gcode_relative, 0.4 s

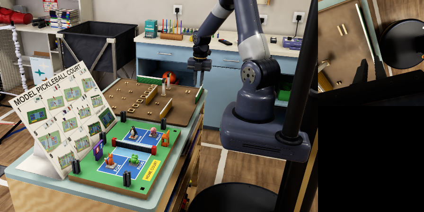R 327 -260 103, 0 1 -100, -100 1 0, 18. Base. Camera 120 1118 656, 25 -86 -44, -96 -29 1

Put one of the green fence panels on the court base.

G91 G1 X-1.3 Y-12.0 Z-25.7 A-0.1 B0.1 C0.0 S18.0
